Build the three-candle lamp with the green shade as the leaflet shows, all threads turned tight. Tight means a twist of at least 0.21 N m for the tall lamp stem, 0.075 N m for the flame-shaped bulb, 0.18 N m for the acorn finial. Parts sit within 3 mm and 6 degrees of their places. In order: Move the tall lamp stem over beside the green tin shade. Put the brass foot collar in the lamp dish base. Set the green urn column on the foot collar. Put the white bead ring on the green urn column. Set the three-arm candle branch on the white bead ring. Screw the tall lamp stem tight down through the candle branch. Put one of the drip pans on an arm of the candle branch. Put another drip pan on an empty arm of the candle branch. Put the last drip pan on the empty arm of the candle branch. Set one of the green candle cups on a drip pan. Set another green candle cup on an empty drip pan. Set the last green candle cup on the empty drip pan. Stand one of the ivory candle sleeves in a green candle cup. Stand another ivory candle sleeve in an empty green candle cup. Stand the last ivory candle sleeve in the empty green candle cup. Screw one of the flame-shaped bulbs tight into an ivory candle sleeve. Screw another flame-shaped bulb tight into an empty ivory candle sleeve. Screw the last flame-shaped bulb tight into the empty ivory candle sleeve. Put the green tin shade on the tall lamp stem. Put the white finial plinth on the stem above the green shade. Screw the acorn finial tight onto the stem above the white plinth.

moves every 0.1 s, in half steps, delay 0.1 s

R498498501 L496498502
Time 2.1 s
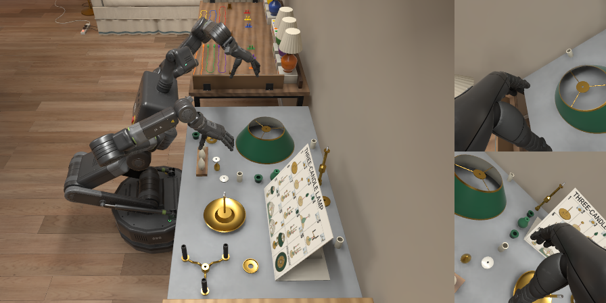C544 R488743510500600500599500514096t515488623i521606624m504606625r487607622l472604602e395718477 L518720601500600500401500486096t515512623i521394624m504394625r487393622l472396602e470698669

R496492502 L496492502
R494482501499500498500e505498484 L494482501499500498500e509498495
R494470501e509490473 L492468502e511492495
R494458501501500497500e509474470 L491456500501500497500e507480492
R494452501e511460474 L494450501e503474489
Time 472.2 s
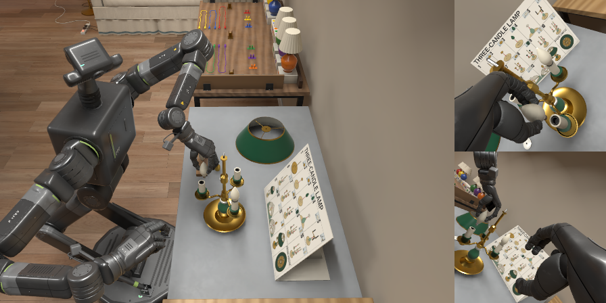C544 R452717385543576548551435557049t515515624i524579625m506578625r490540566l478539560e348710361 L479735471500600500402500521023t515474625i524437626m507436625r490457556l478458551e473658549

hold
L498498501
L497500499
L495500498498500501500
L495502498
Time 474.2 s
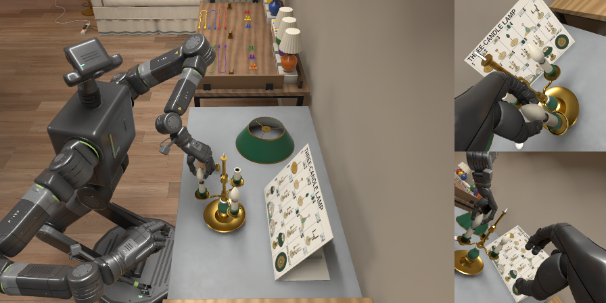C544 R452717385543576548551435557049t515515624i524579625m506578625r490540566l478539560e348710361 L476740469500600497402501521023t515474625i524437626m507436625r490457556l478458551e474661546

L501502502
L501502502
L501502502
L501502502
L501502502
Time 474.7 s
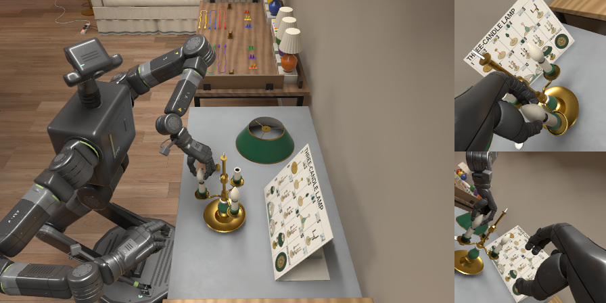C544 R452717385543576548551435557049t515515624i524579625m506578625r490540566l478539560e348710361 L476741469500600497402501521023t515474625i524437626m507436625r490457556l478458551e474662546

L499504503
hold
L501504502
L501498502
hold
L501500502t503485497i498511497
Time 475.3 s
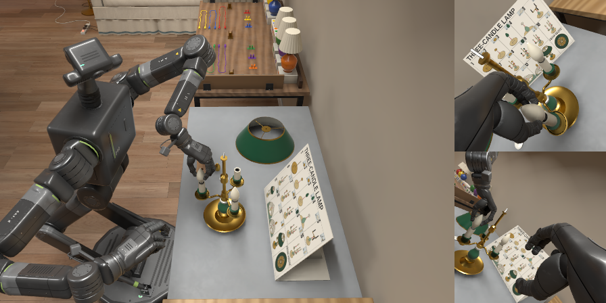C544 R452717385543576548551435557049t515515624i524579625m506578625r490540566l478539560e348710361 L476741469500600497402501521023t515474625i524437626m507436625r490457556l478458551e475662546

hold
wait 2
L501500502500514500500
L501500502500532500500
L501500502501562502500
L501500502499588503500e497520582
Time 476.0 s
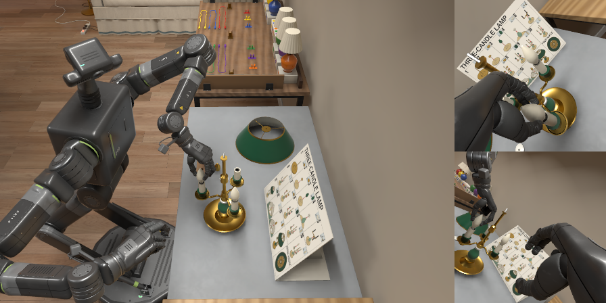C544 R452717385543576548551435557049t515515624i524579625m506578625r490540566l478539560e348710361 L476741469500600497407501537023t515474625i524437626m507436625r490457556l478458551e475663549

L501500502498594501500
L499500503497588499500e487502554
L498502501500580500500
L498500501500570500500
L501500502498564501500
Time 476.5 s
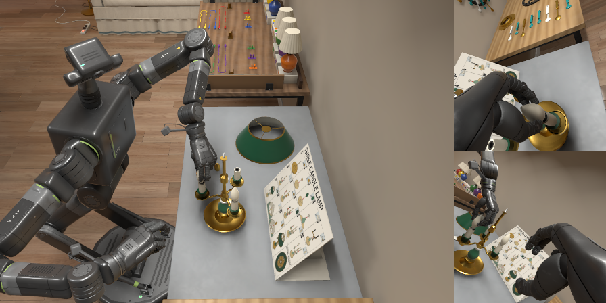C544 R452717385543576548551435557049t515515624i524579625m506578625r490540566l478539560e348710361 L476741469497600499460500592023t515474625i524436626m507435625r490457556l478458551e473665566

L501500502498562501500e518562518
L500500500500568500500e531602516
L498500501500574500500e531628504
L499500503498580501500t503485496m500502500
L499502503500590500500
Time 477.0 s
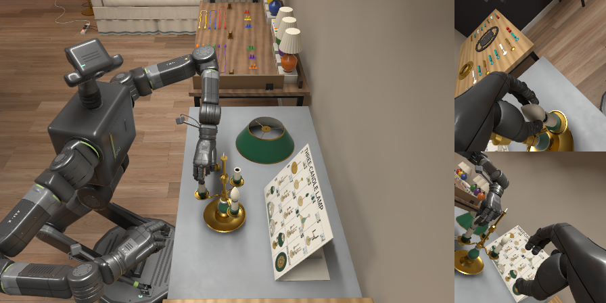C544 R452717385543576548551435557049t515515624i524579625m506578625r490540566l478539560e348711361 L476741469496600500520501598023t515474625i524436626m507436625r490457556l478458551e478684570

L499502503500596500500
L499500503498566501500
L499500503
hold
hold
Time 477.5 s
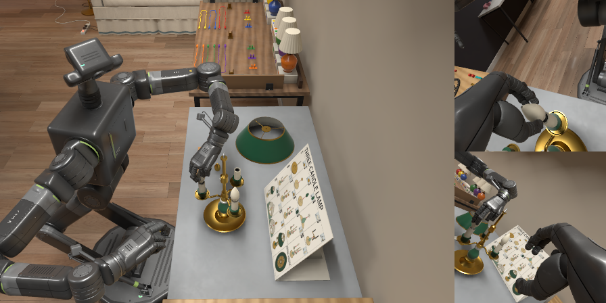C544 R452717385543576548551435557049t515515624i524579625m506578625r490540566l478539560e348710361 L476741469496600501567502574023t516474625i524436626m507435625r490457556l478458551e481696560

hold
Lt501493498i499506498m500501499
L499500503501496497500t501500500i500500501m500501500
L499500503500486496500t500501500i500499500m500499500
L498502505500472496500t500501500i500498500m500498500
L500502504500442496500t500502500i500498499m500497500
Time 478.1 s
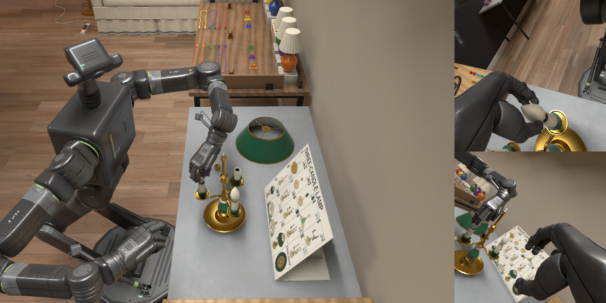C544 R452717385543576548551435557049t515515624i524579625m506578625r490540566l478539560e348710361 L475741469498600501564501577026t516476625i525435627m507435625r490457556l478458551e481695561

L500502504499416494500t501502500i500497500m500497500e482440548
L499498503497412495500t500504500i499492499m500494500r500502504l500501503
L499496503497420499500t500501500
L500498500498426501500i499496499r500502507l501502506
L500498500500426500500i500501500m499501500e499474494
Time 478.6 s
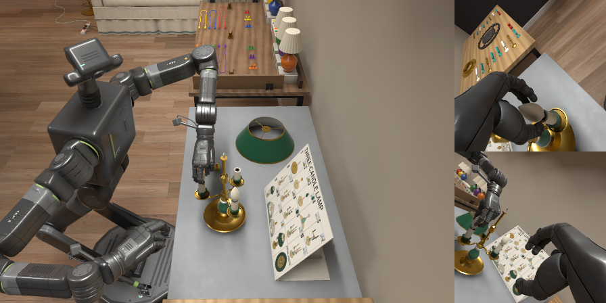C544 R452717385543576548551435557049t515515624i524579625m506578625r490540566l478539560e348710361 L475742470501600501504499600036t516479625i524427626m507428625r490459559l478459553e477683571

L500498500500424500500i500502500r500500504l500500503
L500498500498420501500i500502500m500502500r500500502l500500502
L503498501499410498500r500500502l500500502
L502498499499402498500
L502498499499396498500r500500501
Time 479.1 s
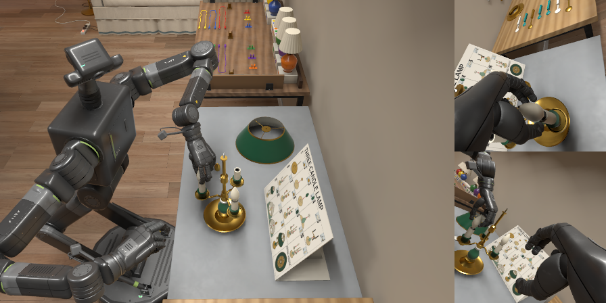C544 R452717385543576548551435557049t515515624i524579625m506578625r490540566l478539560e348711361 L475742469500600501438499578034t516478625i524429626m506429625r490459565l478460558e478677565

L500498500499394498500e508480393
L501500502500392500500
L501498502500402500500
L499500503500440500500
L501500502500478500500
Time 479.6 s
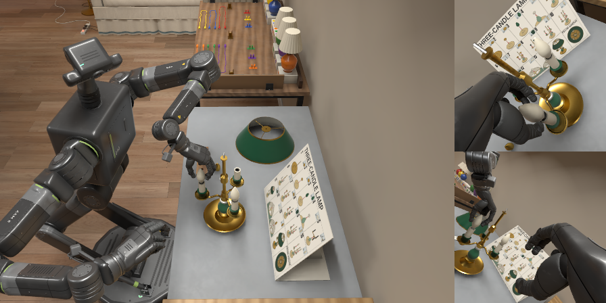C544 R452717385543576548551435557049t515515624i524579625m506578625r490540566l478539560e348710361 L475742469501600500400501497034t516478625i524429626m507429625r490459565l478460559e480675539

hold
hold
hold
hold
L498498501501502502500t499495500i500504500m500504500
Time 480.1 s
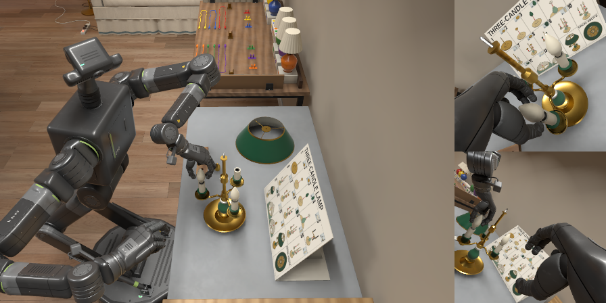C544 R452717385543576548551435557049t515515624i524579625m506578625r490540566l478539560e348710361 L475742469501600500401501487034t516478625i524429626m507429625r490459565l478460559e479676537

L499496503501506502500t500495499i500503500m500502500
L502496504501514502500t500486496i499507498m499506498r500500499l501500499
L501498502501528502500t502479493i499510497m499509496r500500497l501500497e500494522
L501500502498560501500t501485496i499507498m500507497
L502500504498588501500t501484496i499508498m500508498r500500497e500502588
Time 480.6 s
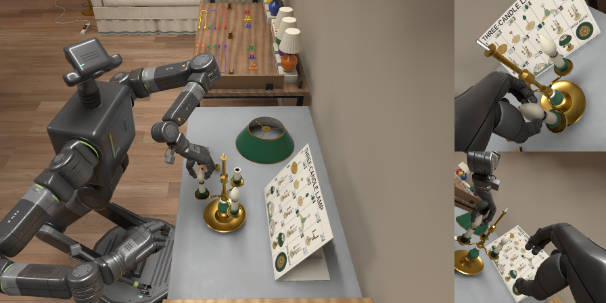C544 R452717385543576548551435557049t515515624i524579625m506578625r490540566l478539560e348710361 L475742469500600501400500498023t516471623i523433625m506432624r490459564l479460558e480675539

L502498504498604501500t501483495r500500497l500500498
L502500504500604500500t501483495l500500498
L502500504498600501500t500485496i499507499m500507498r500500497l500499498e487520588
L501500502498594501500t500487496i499506499m500506498l501499498e484500565
L503500501498586501500t499488497r500499497l500499498
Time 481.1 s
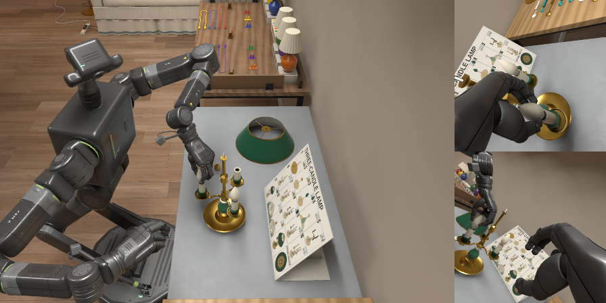C544 R452717385543576548551435557049t515515624i524579625m506578625r490540566l478539560e348710361 L475742469500600501434499575023t516471624i524434625m506433625r490460560l479460554e478678564

L503500501498578501500t499489497i499505498m500505498l500499498
L503500501498574501500t499491498i500504499m500504499r500499498
L503500501498576501500t499491498i500503499m500503499l500499498e510558506
L503500501500578500500r500499499e517594494
L503500501501582502500t499491498e519600472
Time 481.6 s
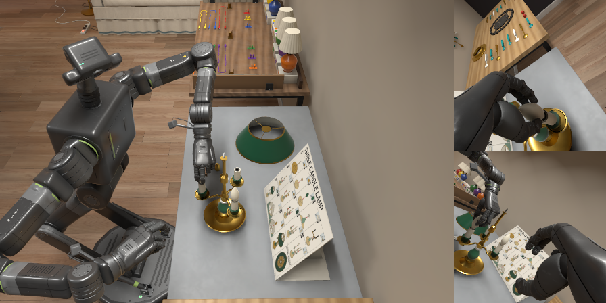C544 R452717385543576548551435557049t515515624i524579625m506578625r490540566l478539560e348710361 L475742469500600501500499600024t516472624i524434625m506433625r490458557l478458552e477683571

L503500501501590502500r499499499
L502500499498594501500
L500500500498564501500
L500500500r500499500
hold
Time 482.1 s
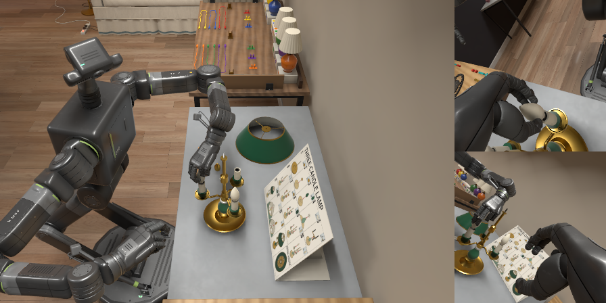C544 R452717385543576548551435557049t515515624i524579625m506578625r490540566l478539560e348710361 L476742469500600500566500575024t516472624i524434625m506433625r490457556l478458550e481700561

hold
L501498502500500500500
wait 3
L500500500502498499500t498495499i499502500m500502500
L500500500502496499500t500499500i500501500m500501500
L500500500502486499500t500501500i500499500m500499500
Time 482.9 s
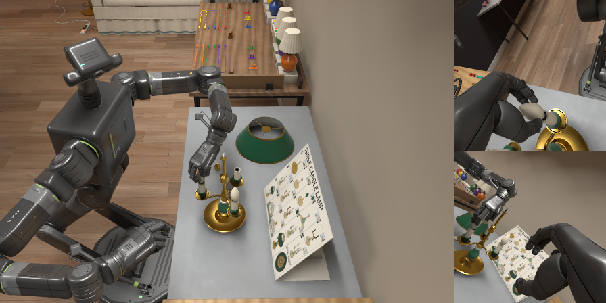C544 R452717385543576548551435557049t515515624i524579625m506578625r490540566l478539560e348710361 L476742469500600500567500574024t516472624i524433625m506433625r490457556l478458550e481700561

L498500501502472499500t500501500i500498500m500498500
L499500503502444499500t500502500i500497500m500497500
L499500503500416500500e486454548
L497500504499410498500t500501500i500499500
L496498502499418498500
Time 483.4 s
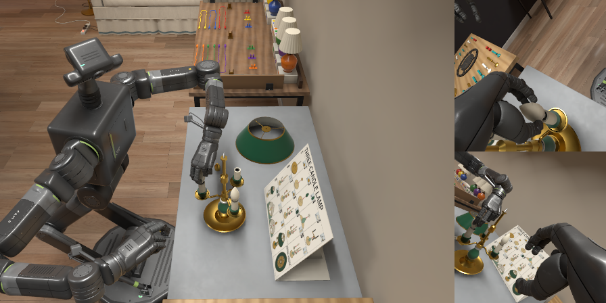C544 R452717385543576548551435557049t515515624i524579625m506578625r490540566l478539560e348710361 L476742469500600501541499591029t516475625i524431625m506430625r490457556l478458550e479696568

L498498501498420501500t500502500r500500503l500501501e490442507
L500498500498422501500t499502500i500499500r500502506l501502505
L501498502500424500500m500499500r500501504l500502504
L500500500500418500500r500502505l501501506
L501498502500408500500r500501504
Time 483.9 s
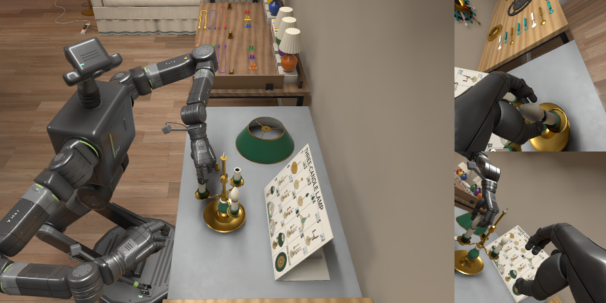C544 R452717385543576548551435557049t515515624i524579625m506578625r490540566l478539560e348710361 L475742469500600501463499593032t516477625i524430625m506430625r490458561l478460554e477683570

L500498500499402498500r500502503l501501504e513476421
L502498499499394498500r500500502l500500502
L502498499500392500500r500500502l500500501e508480388
L503500501502394499500
L501498502502410499500
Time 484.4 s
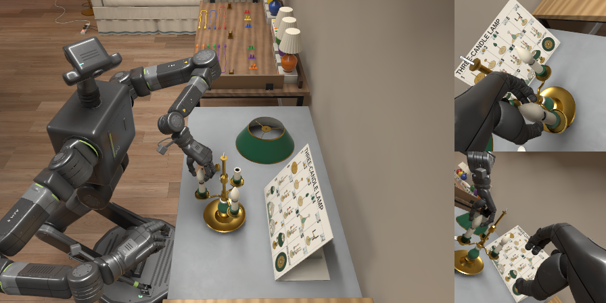C544 R452717385543576548551435557049t515515624i524579625m506578625r490540566l478539560e348710361 L475742469500600500407500538033t515477625i524429625m506429625r490460565l479461559e480678549

L499498503502448499500
hold
L500500504
hold
hold
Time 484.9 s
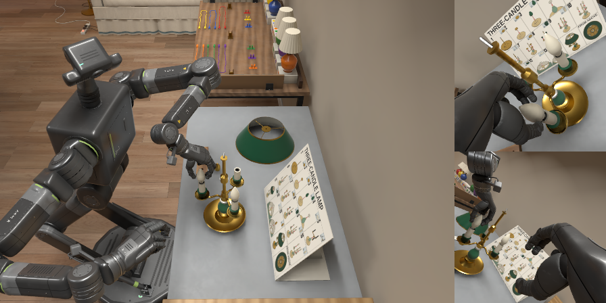C544 R452717385543576548551435557049t515515624i524579625m506578625r490540566l478539560e348710361 L475742469501600501401501487033t515477625i524429625m506429625r490460566l479461559e480679537

hold
L500498500498502501500t500495500i500504500m500504500
L501498502498506501500m500505500
L499500503498514501500i500504500m500505500
L499500503498528501500t500494498m500502499r500500499
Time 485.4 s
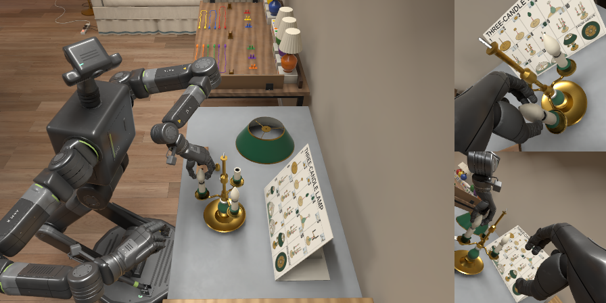C544 R452717385543576548551435557049t515515624i524579625m506578625r490540566l478539560e348710361 L475742469500600500401500489027t515474625i524432625m506432625r490460566l479461559e480679538

L502500504499558503500t500488497i499504499m500505498r500500497l500500498e501498554
L500500504501588502500t500486496i499506498m500506497l501500497
L500500504500604500500t500488497m500506498r500500497e495510604
L502500504497606499500t500487497m500506498r500500497l501499498
L502500504497598499500r500500497l501500498
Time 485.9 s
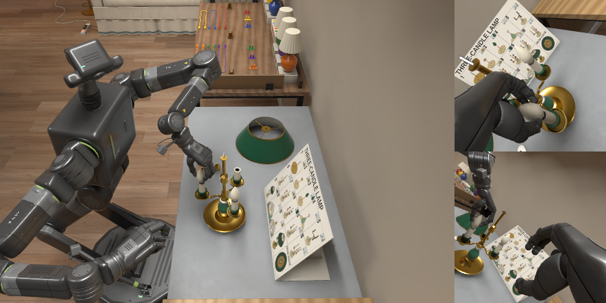C544 R452717385543576548551435557049t515515624i524579625m506578625r490540566l478539560e348711361 L475742469499600501412499547024t516472624i524434625m506432625r490460563l479461557e480680555

L502500504498594501500i499505499r500500497l500500498e485506566
L503500501498586501500e486492543
L504498503498580501500t500489497r500499497l500500498
L504498503498576501500t500490497i499505499l500499498
L503500501498576501500t500491498i499504499m500505499r500499498l500499498e508550503
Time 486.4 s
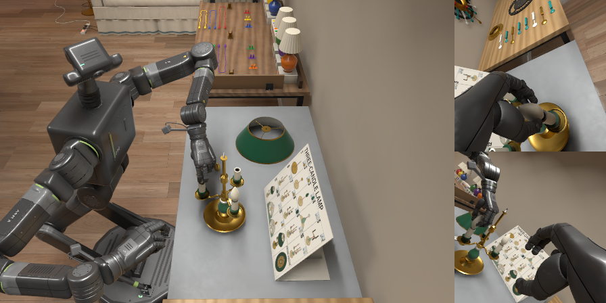C544 R452717385543576548551435557049t515515624i524579625m506578625r490540566l478539560e348710361 L475742469500600501475499597024t516472624i524434625m506432625r490460559l479460554e477681570

L503500501498578501500r500499498e514584493
L503500501498582501500t499491498m500504499l500499499e517600471
L503500501500592500500r499499499l500499499
L502500499499592503500r499499499
L502500499499558503500t498492498
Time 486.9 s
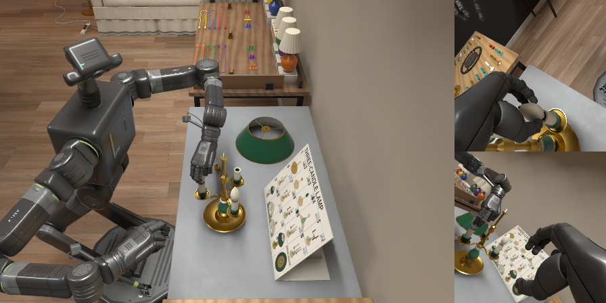C544 R452717385543576548551435557049t515515624i524579625m506578625r490540566l478539560e348710361 L475742470501600500546500589024t516472624i524433625m506433625r490458556l478459551e480699566

L500498500499524503500i500503499
hold
L500500500500500500500
hold
Lr500499500
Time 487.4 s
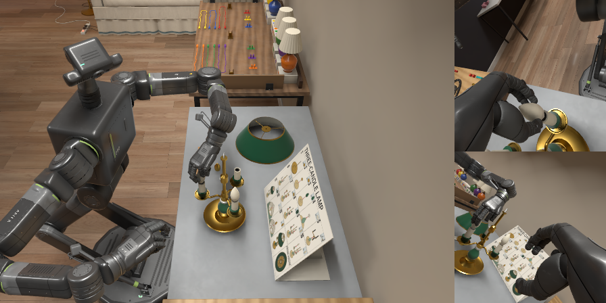C544 R452717385543576548551435557049t515515624i524579625m506578625r490540566l478539560e348710361 L476742469500600499568501574024t516473624i524434625m506433625r490458556l478458551e481702561

Lt499496499i500501500m500502500
L500500500501496502500t500501500i500499500m500499500r500501500
L500498500501488502500r500501500
L501498502502480499500t500501500i500498500m500498500
L499500503502456499500t500502500i500497500m500497500
L497500504502424499500e488468551
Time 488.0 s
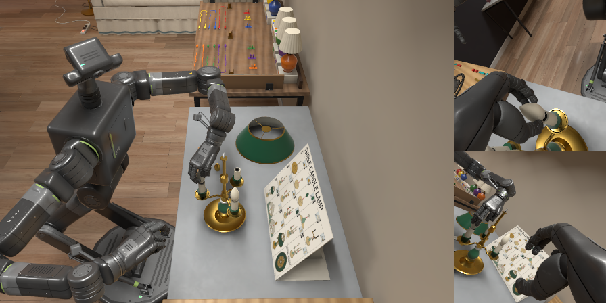C544 R452717385543576548551435557049t515515624i524579625m506578625r490540566l478539560e348710361 L476742469500600500562500579028t517475624i524432625m506432625r490458556l478458551e481701562

L497498504500408500500i500499500e485444550
L497496504498410501500t499501500r500501502l500501501
L498496501498416501500t499501500r500503503l500501503
L500498500500420500500i500499500r500501506e496448500
L500498500500422500500l501501505
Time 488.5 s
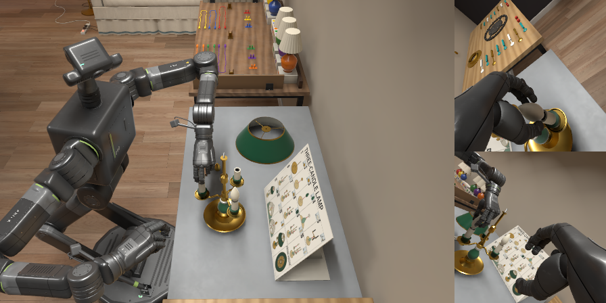C544 R452717385543576548551435557049t515515624i524579625m506578625r490540566l478539560e348710361 L475742470500600501501499600032t516477624i524430625m506429625r490459557l478459552e478690572

L501500502500420500500r500500503
L501500502500412500500r500500502l500500503
L503498501500402500500r500500502l500500502
L502498499500396500500r500500502e514476405
L502498499500394500500r500500502
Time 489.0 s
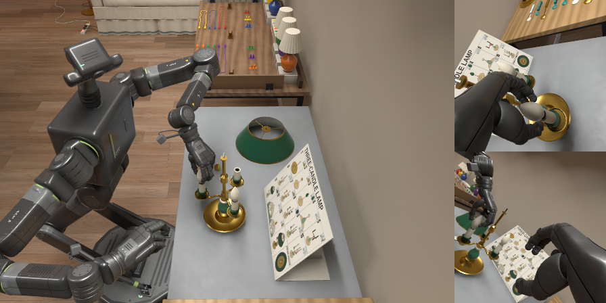C544 R452717385543576548551435557049t515515624i524579625m506578625r490540566l478539560e348710361 L475742470499600501425499567033t516477624i524429625m506429625r490460563l478460558e480683562

L502498499502394499500r500500502l501500501
L500498500502398499500e498488391
L499500503502434499500l500501501
Ll500501501
L500498504
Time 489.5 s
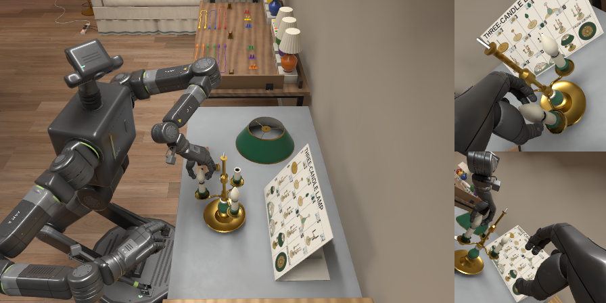C544 R452717385543576548551435557049t515515624i524579625m506578625r490540566l478539560e348711361 L475742469500600500401500488033t516477624i524429625m506429625r490460566l479460559e481679538

hold
hold
hold
hold
L498500501
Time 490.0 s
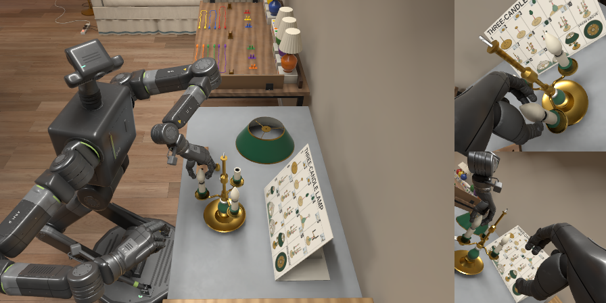C544 R452717385543576548551435557049t515515624i524579625m506578625r490540566l478539560e348711361 L475742469500600500401500487033t516477624i524429625m506429625r490460566l479461560e481679537

Le496492493
hold
hold
hold
hold
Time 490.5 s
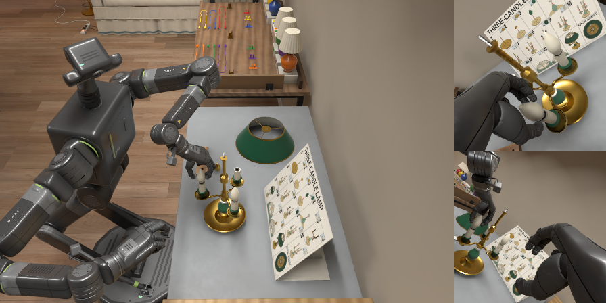C544 R452717385543576548551435557049t515515624i524579625m506578625r490540566l478539560e348710361 L475742469500600501401500487033t516477624i524429625m506429625r490460566l479461560e480678537

L504496503498502501500t499495500i500504500m500505500
L505496504497506499500
L502498504499514498500
L500498504500526500500t500497499i499500500m500501499
L502500504500558500500t501490497i499502499m500503498r500500498l500499498
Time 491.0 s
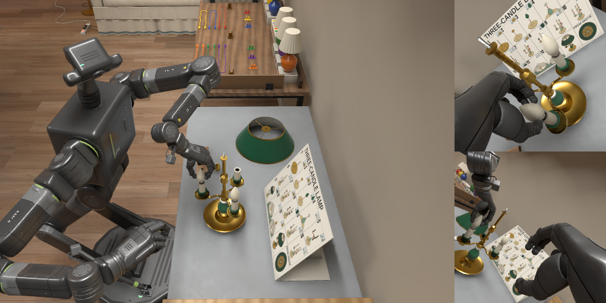C544 R452717385543576548551435557049t515515624i524579625m506578625r490540566l478539560e348710361 L475742469500600500400500494026t515474625i524433625m506433625r490460566l479461560e480678539

L502500504498588501500t501485496i499505499m500506498r500500497l501500497
L502500504500604500500l501499497e496510606
L502498504500602500500t500485496i499506499m500506498r500500497l501499497
L502498504499576498500t499486496r500500497
L503498501497548499500m500507498l500500498
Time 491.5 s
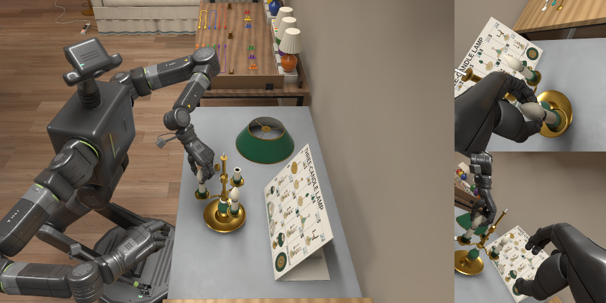C544 R452717385543576548551435557049t515515624i524579625m506578625r490540566l478539560e348710361 L475742470500600501425500566023t516471624i524433625m506433625r490460562l479460556e480680560

L503498501498534501500t499488497r500500497l500500498
L504498503498530501500t499489497m500506498l500500498e493498522
L502500504498530501500t499489497i500504499r500499497l500499498
L502500504500530500500t499490497m500505498l500499498e493486513
L501498502500532500500t498492498i500503499m500504499r500499498l500499498
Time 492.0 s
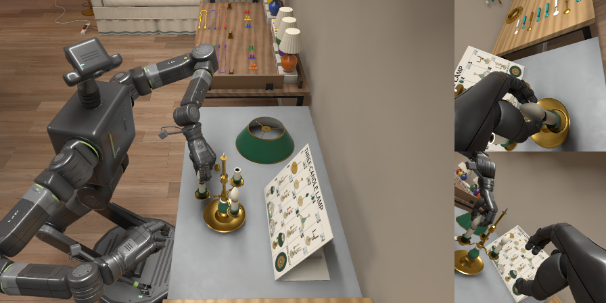C544 R452717385543576548551435557049t515515624i524579625m506578625r490540566l478539560e348710361 L475742470500600499449501586023t516472624i524433625m506434625r490460558l478459553e478682568

L502500504500544500500r500499498
L502500504501562502500
L502500504500572500500t499492498r500499499
L503500501500574500500e509548500
L503500501500576500500e515582486
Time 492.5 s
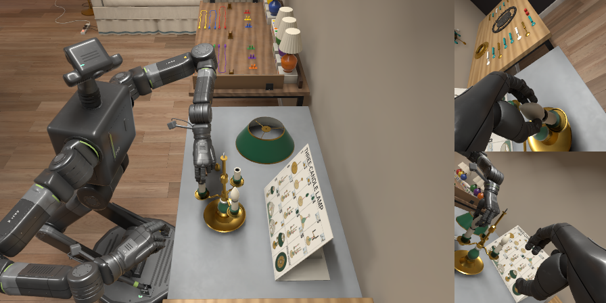C544 R452717385543576548551435557049t515515624i524579625m506578625r490540566l478539560e348710361 L476742470501600500497500600024t515472624i524433625m506433625r490458556l478459551e477683571

L503500501500580500500e517596471
L502500504501592502500
L501500502501590502500
L501500502498556501500
L501498502498520501500
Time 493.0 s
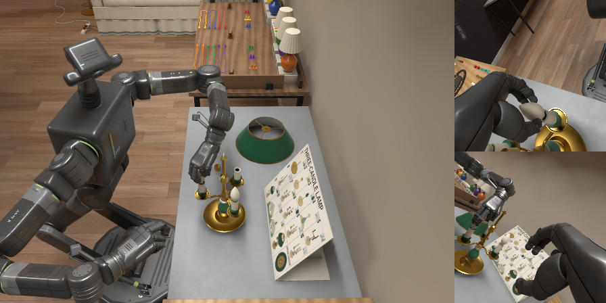C544 R452717385543576548551435557049t515515624i524579625m506578625r490540566l478539560e348710361 L476742469500600500565500576024t515472624i524433625m506433625r490458556l478459551e481701563

hold
Lt499491498i499505499m500506498r499499500
hold
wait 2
L502500504502500499500
Lt499493498i499504499m500505498
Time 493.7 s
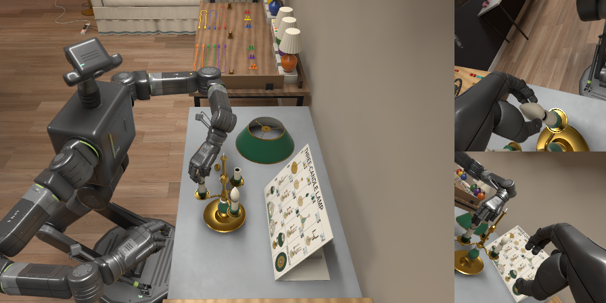C544 R452717385543576548551435557049t515515624i524579625m506578625r490540566l478539560e348710361 L476742469500600499567501574024t515472624i524433625m506433625r490457556l478459551e481702561

hold
hold
L502498504500498500500t500495499i500502500m500503499
L502498504500494500500t500499500i500501500m500501500
L500500504500486500500t500501500i500499500m500499500
L497500504500472500500t500502500i500499500m500499500
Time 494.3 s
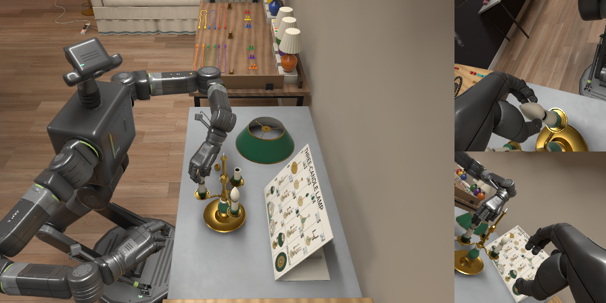C544 R452717385543576548551435557049t515515624i524579625m506578625r490540566l478539560e348710361 L476742470500600500566500575025t515472624i524432625m506432625r490457556l478459551e481701561

L497500504500444500500t500502500i500498500m500498500
L499500503500416500500t500503500i500498500m500498500e486454552
L499498503500410500500i500498500
L496498502498416501500
L497498499498420501500
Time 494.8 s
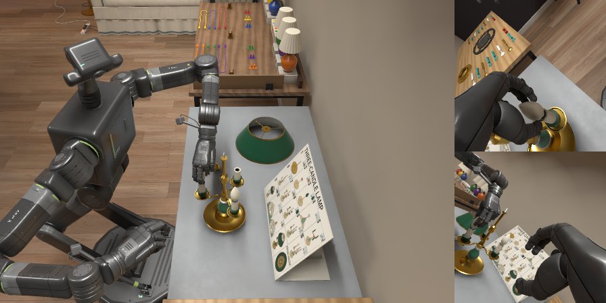C544 R452717385543576548551435557049t515515624i524579625m506578625r490540566l478539560e348710361 L476742470500600501510499599032t515476624i524429625m506429626r490457556l478459551e478694571

L498498501500418500500e502504495
L500498500500414500500i500502500e510540477
L502500499500408500500t500501500i500501500r500501502l500501501
L503500501500400500500
L502498499500394500500l500500501
